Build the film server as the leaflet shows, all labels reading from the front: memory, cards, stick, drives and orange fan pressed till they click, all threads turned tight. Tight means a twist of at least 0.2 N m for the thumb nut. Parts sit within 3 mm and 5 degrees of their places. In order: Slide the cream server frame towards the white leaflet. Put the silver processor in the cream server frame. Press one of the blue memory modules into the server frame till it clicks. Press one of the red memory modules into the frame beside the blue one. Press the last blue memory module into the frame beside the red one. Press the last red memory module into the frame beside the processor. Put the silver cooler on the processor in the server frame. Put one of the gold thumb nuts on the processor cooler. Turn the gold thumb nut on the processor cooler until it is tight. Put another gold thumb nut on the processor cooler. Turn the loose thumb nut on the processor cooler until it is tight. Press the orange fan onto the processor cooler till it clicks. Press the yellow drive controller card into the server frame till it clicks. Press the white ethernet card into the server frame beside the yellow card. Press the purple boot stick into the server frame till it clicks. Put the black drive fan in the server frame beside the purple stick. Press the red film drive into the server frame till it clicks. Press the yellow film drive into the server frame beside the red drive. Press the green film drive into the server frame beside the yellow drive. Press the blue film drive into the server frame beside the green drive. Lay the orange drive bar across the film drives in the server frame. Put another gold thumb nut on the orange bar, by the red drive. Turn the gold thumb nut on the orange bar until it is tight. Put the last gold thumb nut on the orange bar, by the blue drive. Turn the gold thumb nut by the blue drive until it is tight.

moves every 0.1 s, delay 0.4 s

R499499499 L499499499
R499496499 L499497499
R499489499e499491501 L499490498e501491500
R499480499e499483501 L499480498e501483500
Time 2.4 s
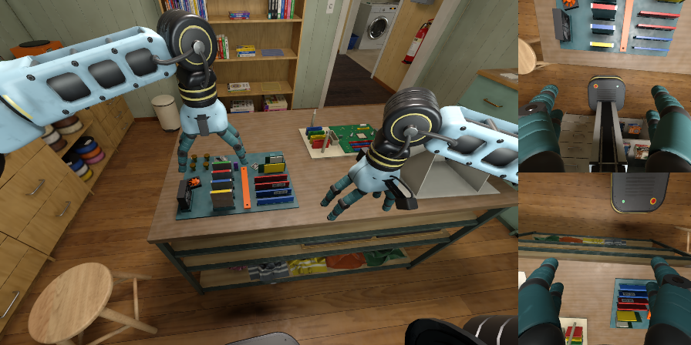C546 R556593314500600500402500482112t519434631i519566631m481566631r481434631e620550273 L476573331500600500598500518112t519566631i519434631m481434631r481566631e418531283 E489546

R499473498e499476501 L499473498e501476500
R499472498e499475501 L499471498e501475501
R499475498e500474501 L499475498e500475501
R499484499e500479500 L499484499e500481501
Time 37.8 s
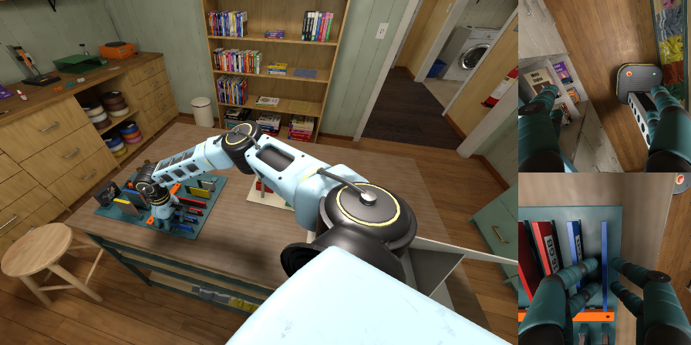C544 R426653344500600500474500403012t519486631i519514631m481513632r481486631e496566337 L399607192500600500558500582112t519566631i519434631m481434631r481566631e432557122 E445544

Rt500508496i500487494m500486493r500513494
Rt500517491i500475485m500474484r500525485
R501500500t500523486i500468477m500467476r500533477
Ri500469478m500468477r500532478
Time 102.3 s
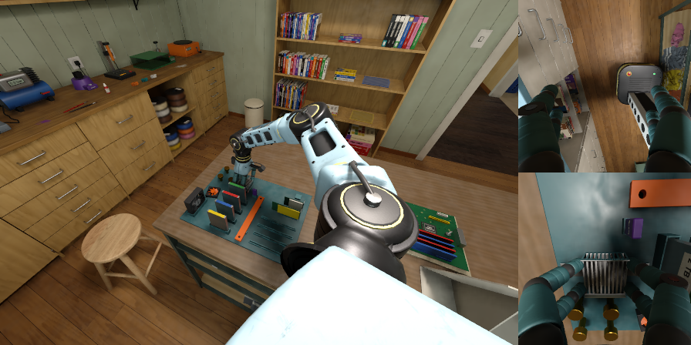C544 R487653394500600500457500410050t519468630i519534631m481533631r481468631e536559348 L399608191500600500558500582112t519566631i519434631m481434631r481566631e432556122 E445544

R579495485499523500500
R581500484499523500500
R583502484499523500500e559515458
R583501484500524500500
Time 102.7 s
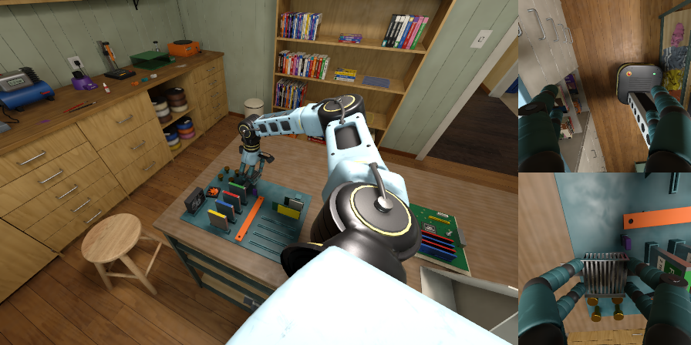C544 R501640392500600501445501416050t519468630i519534631m481533631r481468631e557556343 L399608191500600500558500582112t519566631i519434631m481434631r481566631e432557122 E445544

R583502483499524499500
R583502483499524499500
R583501484499524499500e533507456
R583501484500524499500e528505458
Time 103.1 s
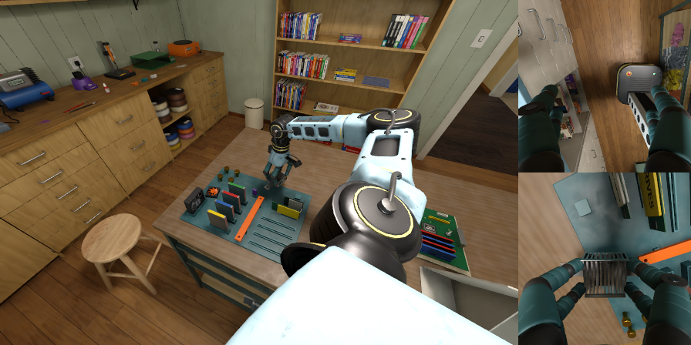C544 R527639387499600500425500434050t519468630i519534631m481533631r481468631e577560330 L399608192500600500558500582112t519566631i519434631m481434631r481566631e431556122 E445544

R582501484500524499500e523505460
R583501484500523499500e519502462 L500500499
R582501484500523499500e514504469
R582501484500523499500
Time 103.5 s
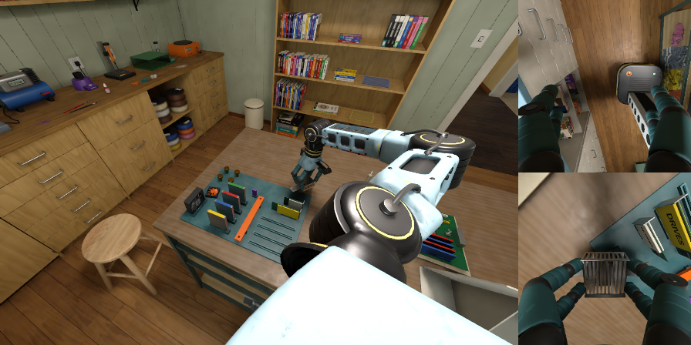C544 R554640382499600500410499457050t519468630i519534631m481533631r481468631e589563315 L399608192500600500558500582112t519566631i519434631m481434631r481566631e431557122 E445544

R581501484500524499500
R581501484500524499500e505503485
R581500485500523499500e502505492
R578501485500523499500e500506500
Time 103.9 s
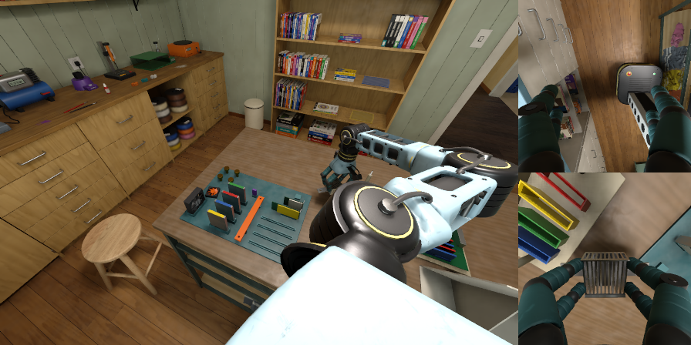C544 R582641377499600500401499483050t519468630i519534631m481533631r481468631e595564304 L399608192500600500558500582112t519566631i519434631m481434631r481566631e431556122 E445544

R567500487500520499500e498505506
R553500490500516499500
R532499494
hold
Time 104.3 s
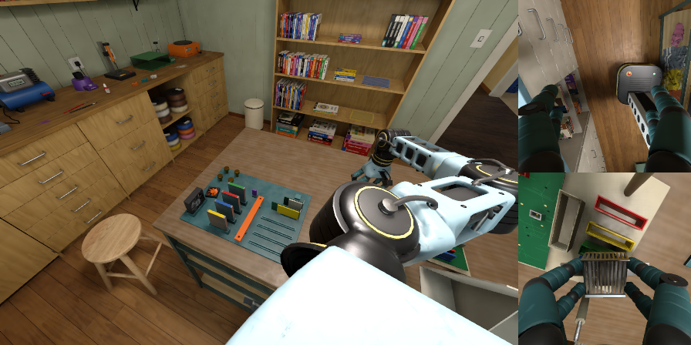C544 R609642372499600500401499511050t519468630i519534631m481533631r481468631e596565300 L399608192500600500558500582112t519566631i519434631m481434631r481566631e431557123 E445544

R504499500
hold
hold
hold
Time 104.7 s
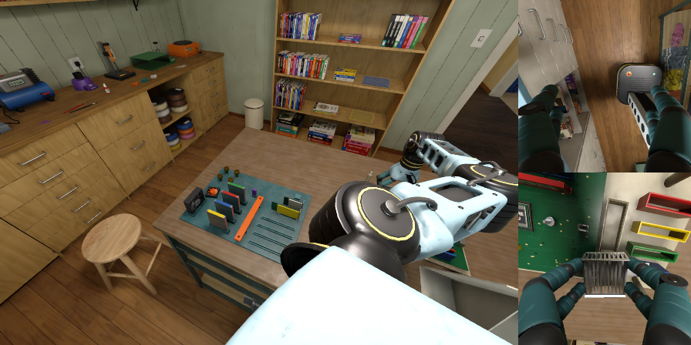C544 R626642369499600499404499527050t519468630i519534631m481533631r481468631e594566303 L399608192500600500558500582112t519566631i519434631m481434631r481566631e431556122 E445544

B498500495
B494502481
B489504463
B486505451
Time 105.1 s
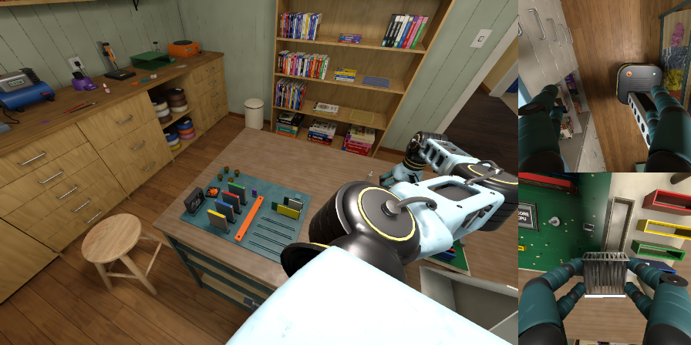C544 R627642369500600499404500528050t519468630i519534631m481533631r481468631e594566303 L399608192500600500558500582112t519566631i519434631m481434631r481566631e431556122 E445544

B485505450
B488504460
B493502478
hold
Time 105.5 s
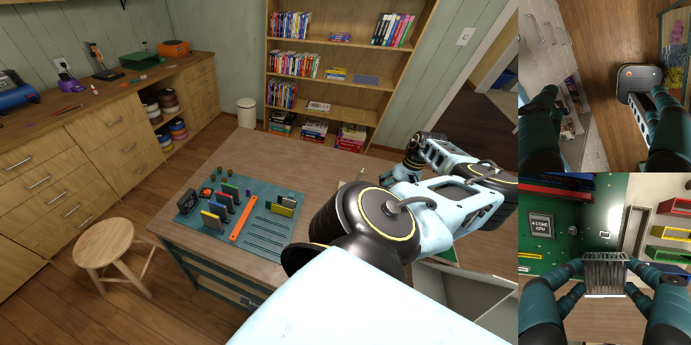C544 R627642369500600499404501527050t519468630i519534631m481533631r481468631e597566300 L399608192500600500558500582112t519566631i519434631m481434631r481566631e430556123 E445544

hold
hold
hold
hold
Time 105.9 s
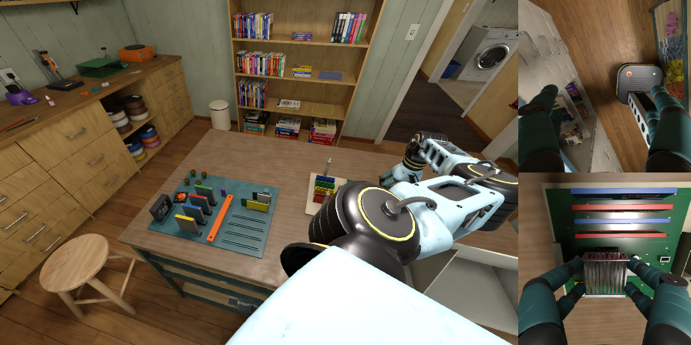C544 R626642369500600500404500527050t519468630i519534631m481533631r481468631e593566304 L398607192499600500558500582112t519566631i519434631m481434631r481566631e430557123 E445544

hold
hold
hold
R497506500
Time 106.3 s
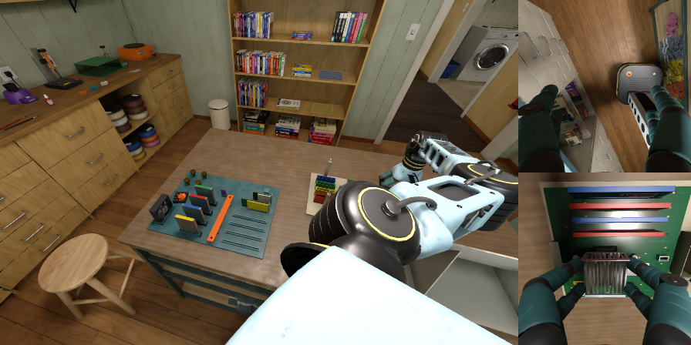C544 R627642369500600499404500527050t519468630i519534631m481533631r481468631e595566303 L399608192500600500558500582112t519566631i519434631m481434631r481566631e431556122 E445544

R496512500
R497512500
hold
hold
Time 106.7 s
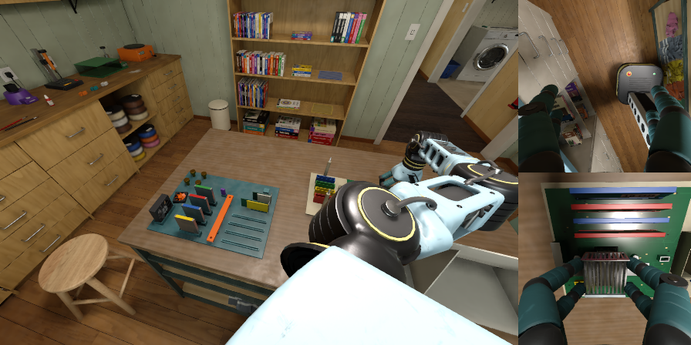C544 R627642369500600500404500527050t519468630i519534631m481533631r481468631e594567303 L399608192500600500558500582112t519566631i519434631m481434631r481566631e431556122 E445544

hold
hold
hold
hold
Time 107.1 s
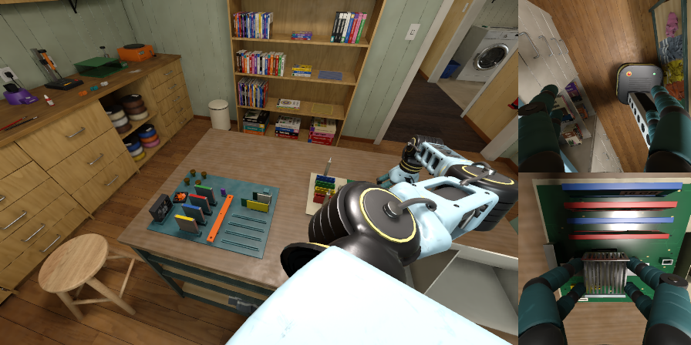C544 R626646369500600499404500527050t519468630i519534631m481533631r481468631e594568304 L399608192500600500558500582112t519566631i519434631m481434631r481566631e431556122 E445544

R500501499
R500503499
R500504499
R500505499
R500505499
R499505499
R499505499
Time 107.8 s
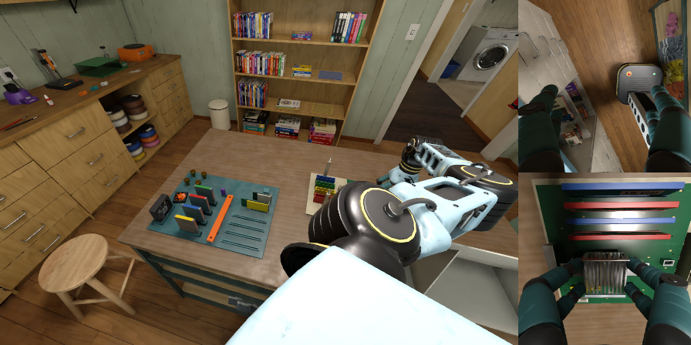C544 R626647369500600499404500528050t519468630i519534631m481533631r481468631e594568304 L399608192500600500558500582112t519566631i519434631m481434631r481566631e431556122 E445544

R499505500
R500505500
R500506500
R500506499
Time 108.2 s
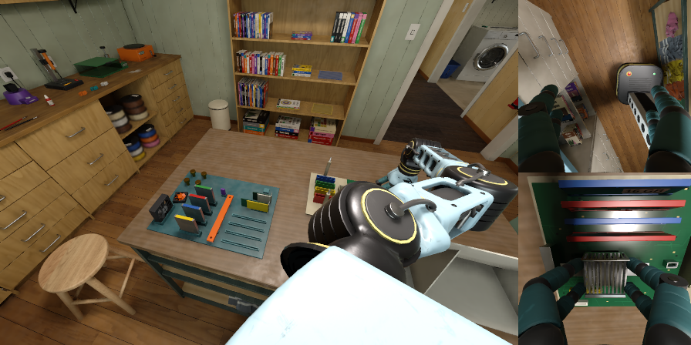C544 R626649369500600500404500527050t519468630i519534631m481533631r481468631e593569305 L399608192500600500558500582112t519566631i519434631m481434631r481566631e431556122 E445544

R499505499
R499505499
R500499500
R500499500
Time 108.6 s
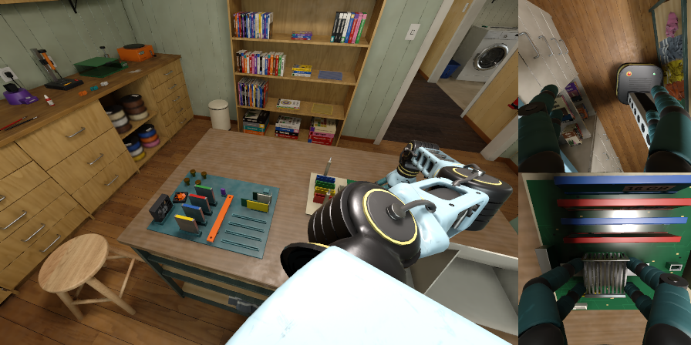C544 R626651369500600499404500527050t519468630i519534631m481533631r481468631e592571306 L399608192500600500558500582112t519566631i519434631m481434631r481566631e431556122 E445544

hold
hold
hold
hold
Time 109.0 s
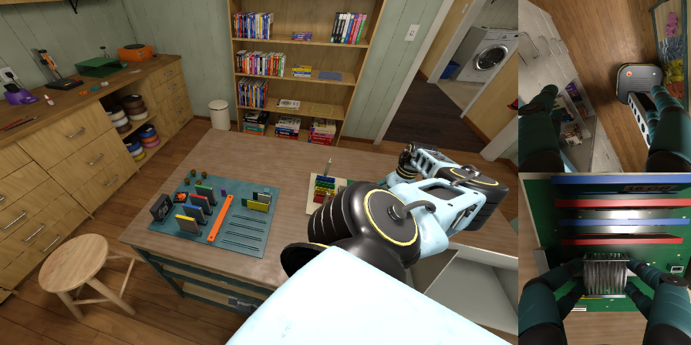C544 R626651369500600500404500528050t519468630i519534631m481533631r481468631e593571306 L399608192500600500558500582112t519566631i519434631m481434631r481566631e431557123 E445544

Rt500518496i500469490m500469490r500530490
Rt500508499i500485497m500485497r500514497
Rt500499500i500501500m500501500r500499500
Rt500498500i500503500m500503500r500498500
Rt500496500i500504500m500504500r500496500
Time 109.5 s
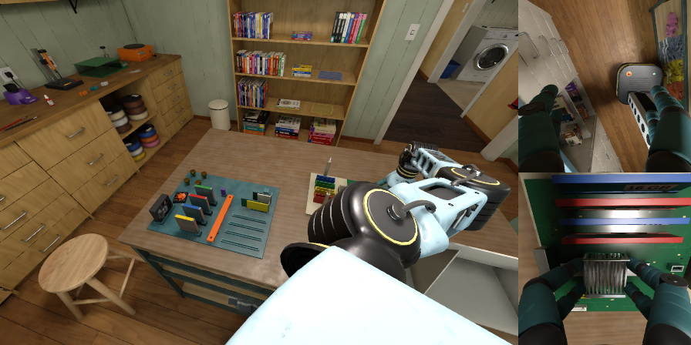C544 R626651369500600500404500527051t519467630i519534631m481534631r481467631e593571306 L399608192500600500558500582112t519566631i519434631m481434631r481566631e431556123 E445544

Rt500493500i500507500m500507500r500493500
hold
Ri500503500m500503500
hold
R497488499501499500500
R494473499500498500500
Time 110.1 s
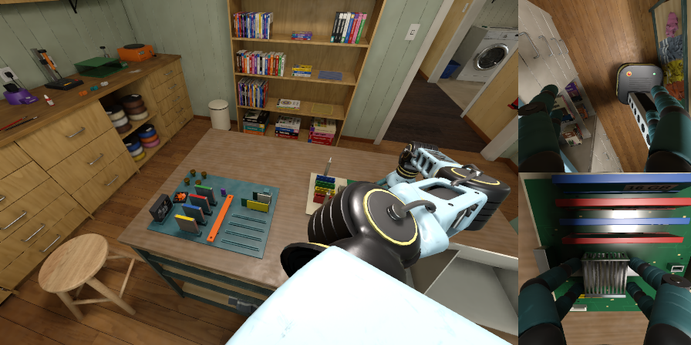C544 R626651369500600500404500527062t519461630i519540631m481539631r481461631e593571306 L399608192500600500558500582112t519566631i519434631m481434631r481566631e431556123 E445544

R477465499500491501500
R454465499499481502500t500503500i500497500m500497500r500503500
R433469499499473502500t500513500i500488500m500488500r500513500e510481478
R423471499499468503500i500488500m500488500e507485483
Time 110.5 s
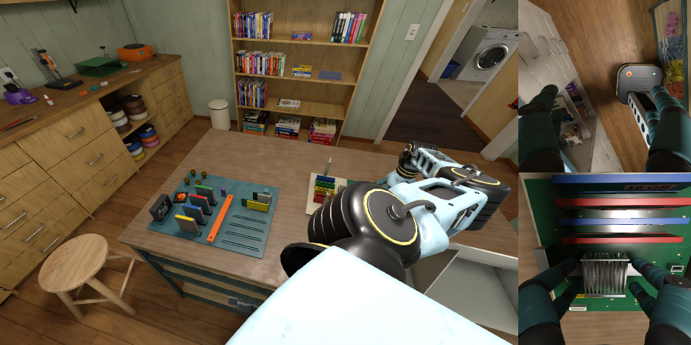C544 R626649369500600500404500527066t519459630i519541631m481541631r481459631e594569304 L399608192500600500558500582112t519566631i519434631m481434631r481566631e431556122 E445544

R419472498499467503500t500512500i500488500m500488500r500512500e504489490
R419472498499467504500t500503500i500495499m500495499r500505499e501491498
R419474499499467504500i500499500m500499500r500501500e499493505
R419475499499467505500t500503500i500494499m500494499r500506499e497495512
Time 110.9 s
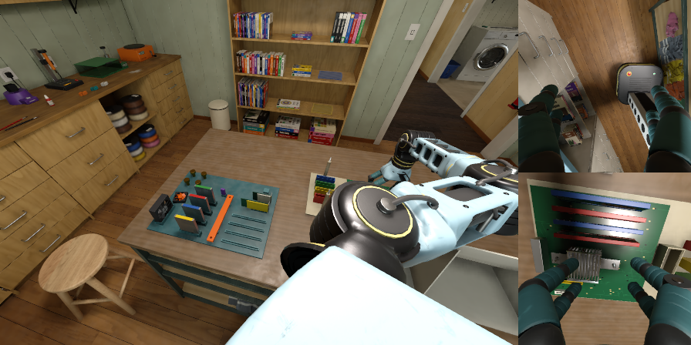C544 R611638369499600499400499506053t519467631i519535631m481535631r481465631e597561297 L399607192500600500558500582112t519566631i519434631m481434631r481566631e431557123 E445544

R419486499499467505500t500512497i500482495m500482495r500518495e495497519
R419500498499467505500t500500501i500499500m500499500r500500501e492502525
R422518498500468505500t500498501i500503501m500503501r500497501
R425532499500469505500r500493502
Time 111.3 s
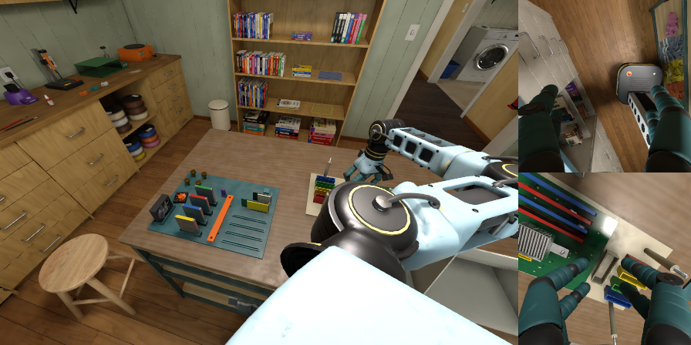C544 R584630369497600498405496469040t519472631i519528631m481528631r481472631e597559297 L399608192500600500558500582112t519566631i519434631m481434631r481566631e431557123 E445544

R435536499500473504500r500497501
R446534499500478504500i500501501m500501501
R464523499501485503500e488505521
R480513499
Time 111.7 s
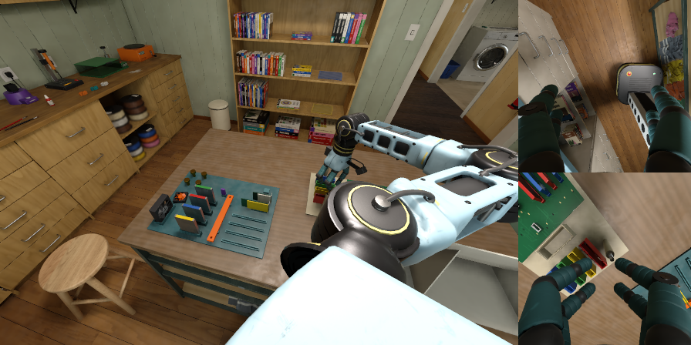C544 R558630369494600495423492436032t519476631i519523630m481523630r481477630e594559307 L399608192500600500558500582112t519566631i519434631m481434631r481566631e431556123 E445544

hold
hold
hold
hold
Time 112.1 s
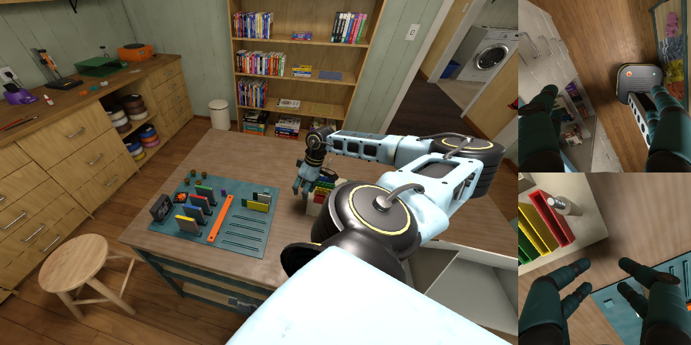C544 R541641369492599493441490420034t519475631i519525631m481525631r481475631e590560315 L399608192500600500558500582112t519566631i519434631m481434631r481566631e431557122 E445544

B502500503
B512501514
B526503532
B538505547
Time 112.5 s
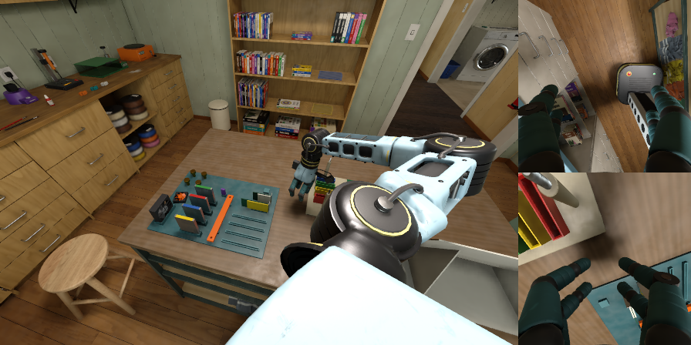C544 R540641369491599494442490419034t519475631i519525631m481525631r481475631e589560316 L399608192500600500558500582112t519566631i519434631m481434631r481566631e431556123 E445544

B541505551
B537504545
B524503529
hold
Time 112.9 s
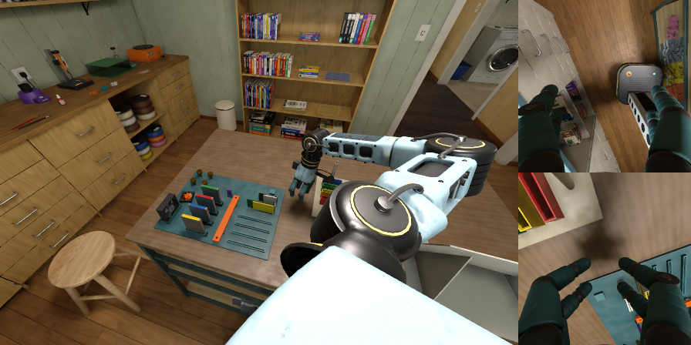C544 R539641369490599494442490419034t519475631i519525631m481525631r481475631e583561320 L398607192499600500558500582112t519566631i519434631m481434631r481566631e428557123 E445544

hold
hold
hold
hold
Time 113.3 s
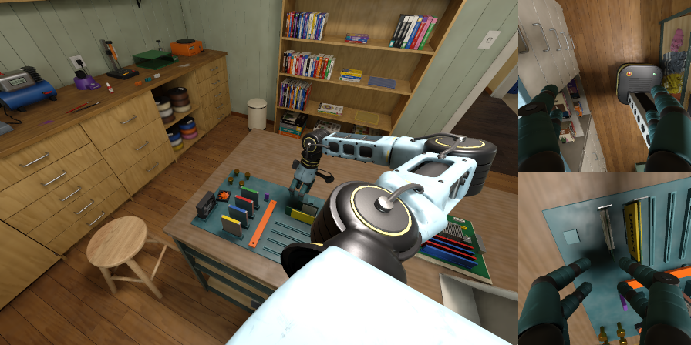C544 R541641368492599493442490419034t519475631i519525631m481525631r481475631e593560313 L400608191500600500558500582112t519566631i519434631m481434631r481566631e435556120 E445544

hold
hold
hold
hold
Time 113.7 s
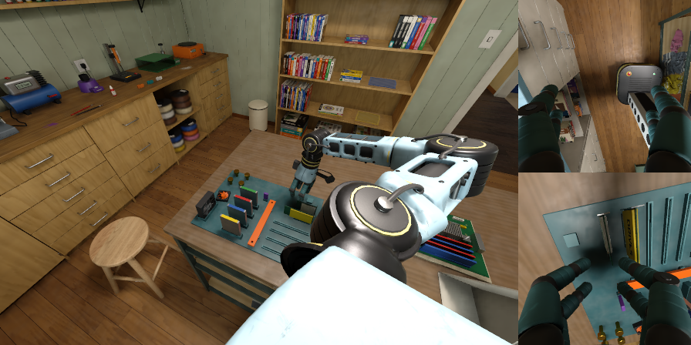C544 R539641369491599494442490419034t519475631i519525631m481525631r481475631e588561316 L398608192499600500558500582112t519566631i519434631m481434631r481566631e430557123 E445544

R501499499
hold
hold
hold
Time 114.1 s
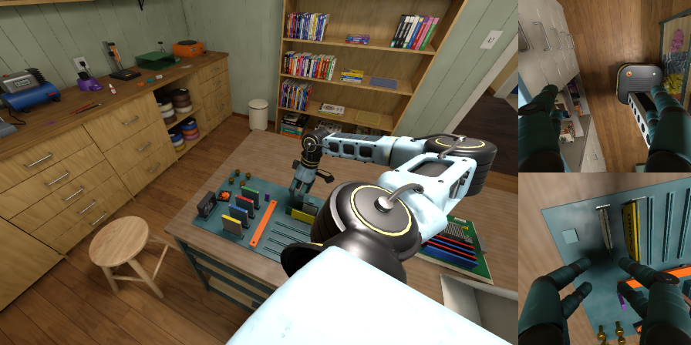C544 R540641369491599494442490419034t519475631i519525631m481525631r481475631e589560316 L399608192500600500558500582112t519566631i519434631m481434631r481566631e431556123 E445544

R484495506501490501500
R466491513501479503500
R445486521502468505500
R433483525502461506500
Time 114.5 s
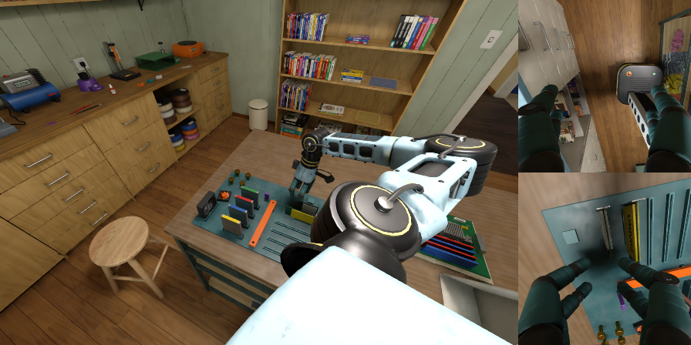C544 R540641369491599494442490419034t519475631i519525631m481525631r481475631e590560316 L399608192500600500558500582112t519566631i519434631m481434631r481566631e431556122 E445544

R426482527503457507500
R423482528503455508500
R423487528504455509500
R423493528505455509500
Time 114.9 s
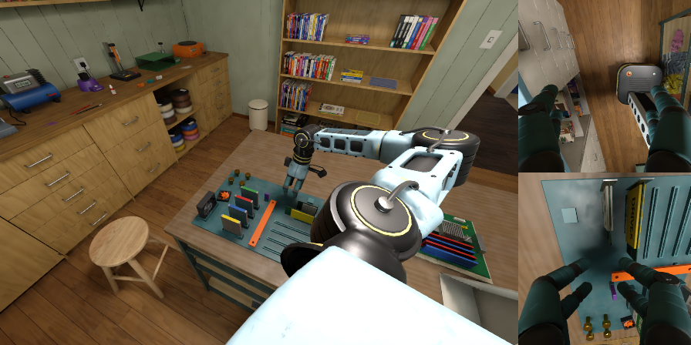C544 R528638374489599493464489407034t519475631i519525631m481525631r481475631e581559327 L399608192500600500558500582112t519566631i519434631m481434631r481566631e431556123 E445544

R427506527505457509500e427494532
R434519524505462508500e426500523
R453532517505473506500e440508514
R473538510504484504500e458512506
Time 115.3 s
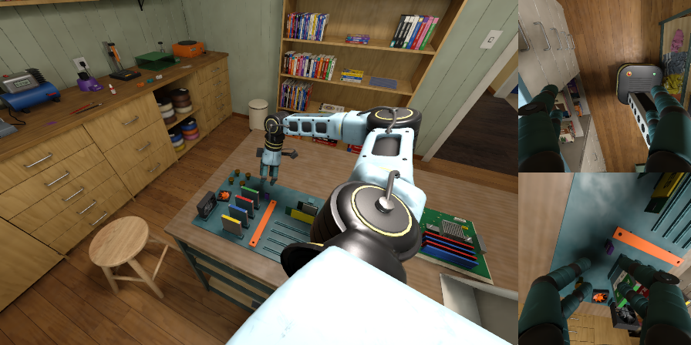C544 R502633383485598489516491402034t519475631i519525631m481525631r481475631e561556341 L399608192500600500558500582112t519566631i519434631m481434631r481566631e431556122 E445544

R490530504
hold
hold
hold
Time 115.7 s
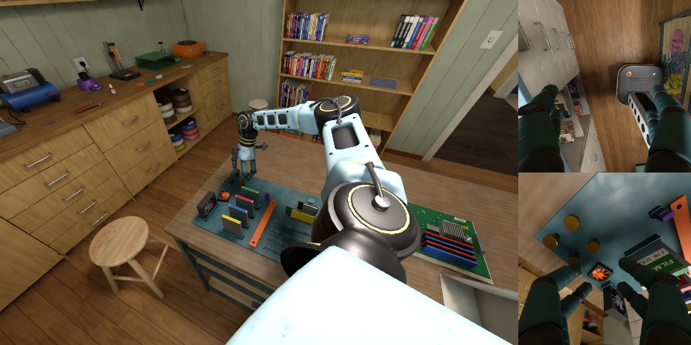C544 R482640390483598486555498416034t519475631i519525631m481525631r481475631e540558348 L399608192500600500558500582112t519566631i519434631m481434631r481566631e432556122 E445544

hold
R501507500
R501514500
R501520500
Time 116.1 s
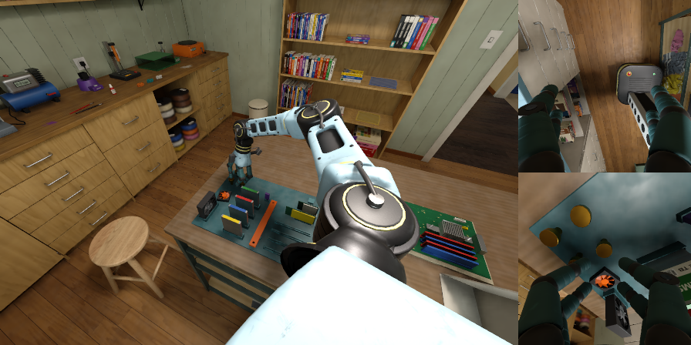C544 R480646391482597487558500418034t519475631i519525631m481525631r481475631e537559348 L399608191500600500558500582112t519566631i519434631m481434631r481566631e432556122 E445544

R501521500
R501515499
hold
hold
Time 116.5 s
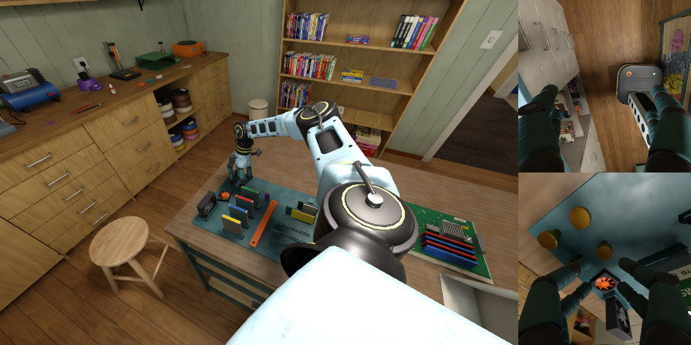C544 R480649391482597487558500418034t519475631i519525631m481525631r481475631e536561348 L399608192500600500558500582112t519566631i519434631m481434631r481566631e432556122 E445544

hold
Rt500506500i500494500m500494500r500506500
Rt500502500i500497499m500497499r500502499
Rt500506498i500490497m500490497r500510497
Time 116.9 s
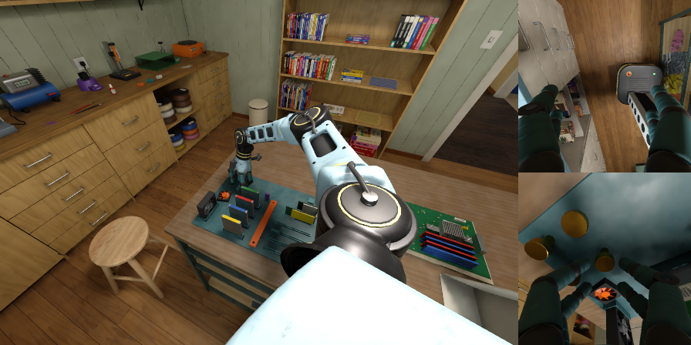C544 R481654391482597487558500418034t519475631i519525631m481525631r481475631e534563348 L399608192500600500558500582112t519566631i519434631m481434631r481566631e432556122 E445544

Rt500505500i500495500m500495500r500505500
Rt500504501m500497501r500503501
Rt500497501i500503501m500498501r500502501
Rt500497500m500497501r500503501
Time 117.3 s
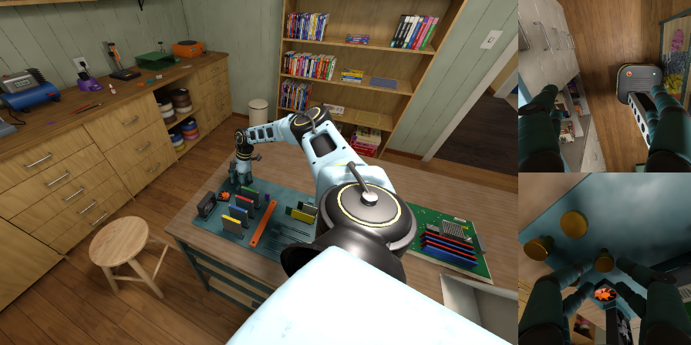C544 R481654391482597487557500418025t519479630i519520630m481520630r481479630e534563348 L399608192500600500558500582112t519566631i519434631m481434631r481566631e432556122 E445544

Rt500506498i500491497m500493498r500507498
Rt500514496i500482494m500486494r500514494
Rt500517494i500476490m500481490r500519490
Rm500485492r500515492
Rt500515494i500476490r500511495
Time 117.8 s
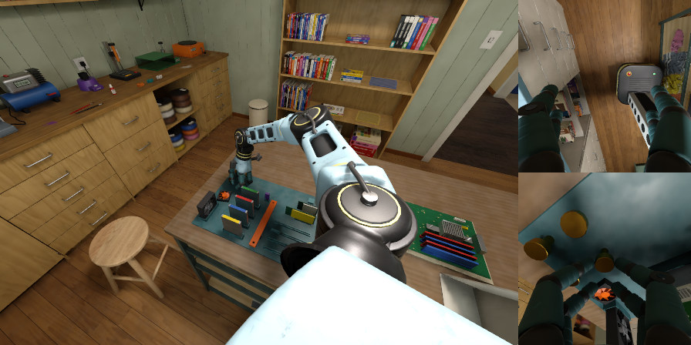C544 R481654392482597487557500418026t519479631i519521631m481515631r481484631e534563348 L399608192500600500558500582112t519566631i519434631m481434631r481566631e432556122 E445544

Rm500490495
hold
hold
R501485499500499500500
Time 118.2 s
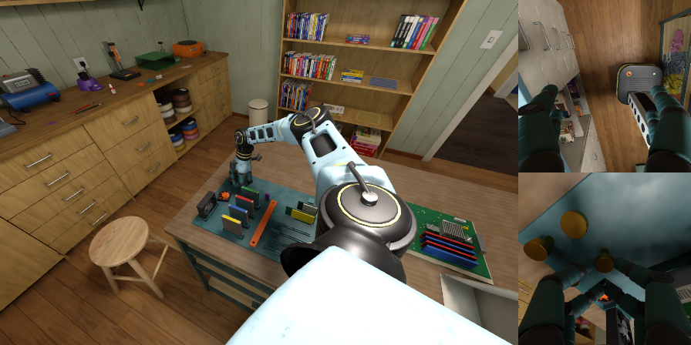C544 R481654391482597487557500418019t519483630i519518631m481505627r481494627e534563348 L399608192500600500558500582112t519566631i519434631m481434631r481566631e432556122 E445544

R505472499501495500500
R520471498505481500500
R537479497508465499500
R551488497510452499500
R557492496510445498500
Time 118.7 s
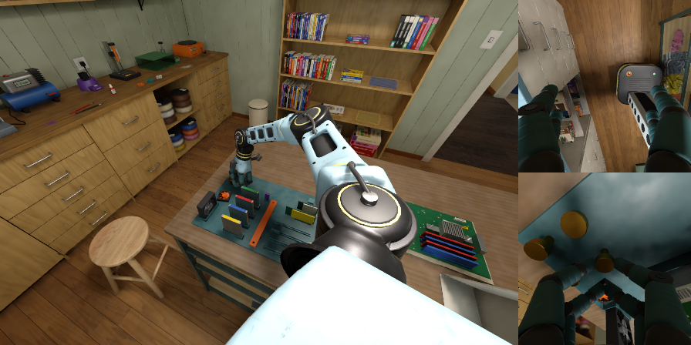C544 R481652391482597487558500419019t519483630i519518631m481506627r481494627e536561348 L399608191500600500558500582112t519566631i519434631m481434631r481566631e432556122 E445544

R558494496510443497500
R558495496509443496500
R558495496507443496500
R558495496505442495500
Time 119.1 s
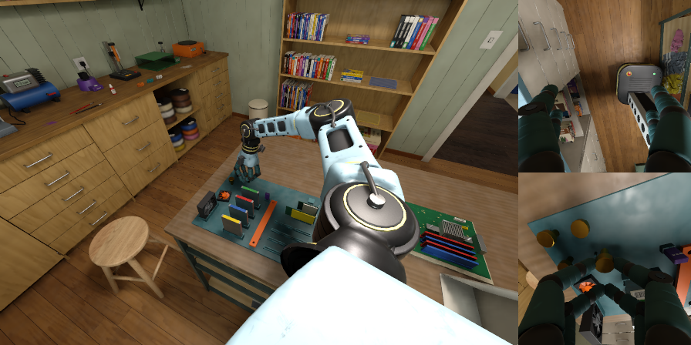C544 R493645391487599490585506448019t519483630i519518631m481506627r481494627e550558346 L399608192500600500558500582112t519566631i519434631m481434631r481566631e432556122 E445544

R559495496504442494500
R559495496503442493500
R559495496502442493500e531502478
R559495496500442492500e530503477
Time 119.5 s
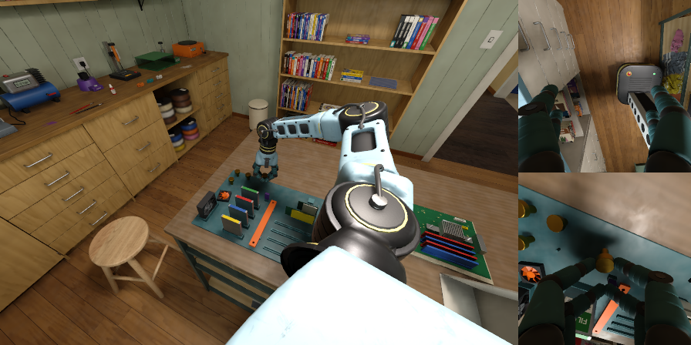C544 R512643390496600495599504512019t519483630i519518631m481506627r481494627e563557340 L399608192500600500558500582112t519566631i519434631m481434631r481566631e431556122 E445544

R558496495499442492500e528503477
R558496495498443491500e526502476
R558495496496443490500e524500476
R556495496495445489500e521500477
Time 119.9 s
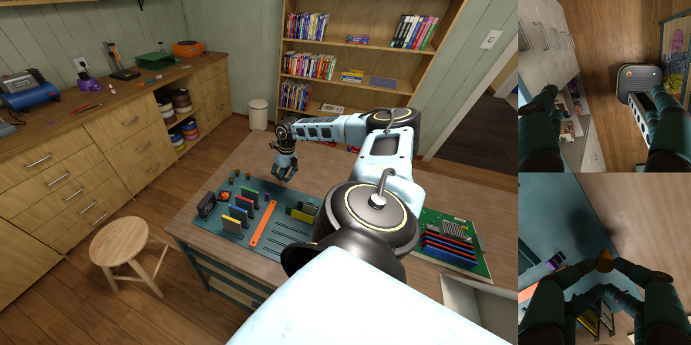C544 R532642389506600500570496571019t519483630i519518631m481506627r481494627e574557333 L399608192500600500558500582112t519566631i519434631m481434631r481566631e431556122 E445544

R548496497495452490500
R538497497496462492500
R524498498497476495500
hold
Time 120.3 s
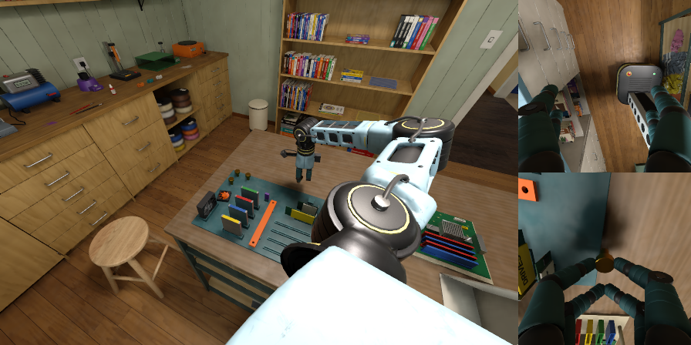C544 R552641388515599504510494599019t519483630i519518631m481506627r481494627e583558325 L399608192500600500558500582112t519566631i519434631m481434631r481566631e431556122 E445544

hold
hold
hold
B499500500
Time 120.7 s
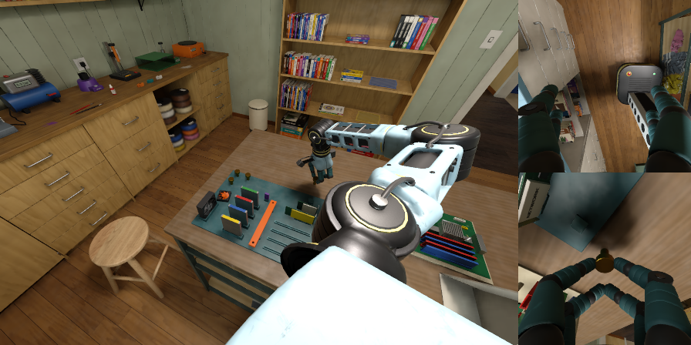C544 R564640388521598507469499595019t519483630i519518631m481506627r481494627e586557321 L399608192500600500558500582112t519566631i519434631m481434631r481566631e431556122 E445544

B492498497
B478496493
B462494488
B451492485
